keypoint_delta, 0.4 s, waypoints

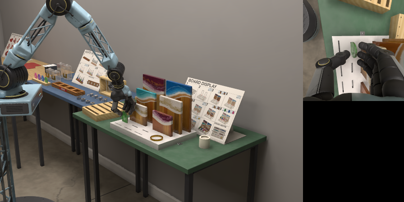R -164 707 2128, 9 93 37, 77 -30 56, 21, tips 0 -22 176, 30 23 178, 0 22 178, -30 23 178. Base. Camera 812, 0 29 96, 100 0 0

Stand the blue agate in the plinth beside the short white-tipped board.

R496459503496502497503499502t500499500i500499500m500500500r500498500 B500500500
